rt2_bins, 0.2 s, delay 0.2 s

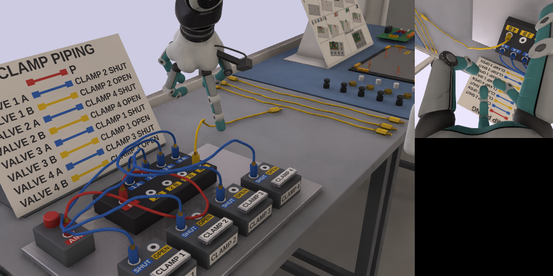R 594 173 225, 37 -32 -87, 65 76 0, 37, tips 0 -27 133, 112 -36 129, 15 21 132, -16 21 132, -110 -36 132. Base. Camera -2 843 558, 57 -69 -45, -77 -64 -1

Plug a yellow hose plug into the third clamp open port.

0 133 107 132 140 140 84 190 128 128 128 128 128 128 128 128 128 128 128 128 128 128 128 128 128 128
